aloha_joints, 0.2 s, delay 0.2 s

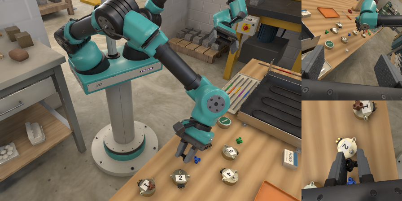R joints -18 64 74 -60 69 -54, 783 -112 887, 15 -55 -82, -96 -29 3, 21. L joints 26 16 123 93 55 53, 510 293 1043, 73 -66 -20, -56 -74 39, 94. Camera 1074 -411 1444, -66 40 -64, 52 85 0
[0.458, 0.287, 2.142, 1.625, 0.954, 0.918, 1.00, -0.312, 1.115, 1.295, -1.047, 1.203, -0.943, 0.22]

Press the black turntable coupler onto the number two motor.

[0.458, 0.287, 2.142, 1.624, 0.955, 0.919, 1.00, -0.301, 1.241, 1.039, -0.903, 1.409, -0.789, 0.00]
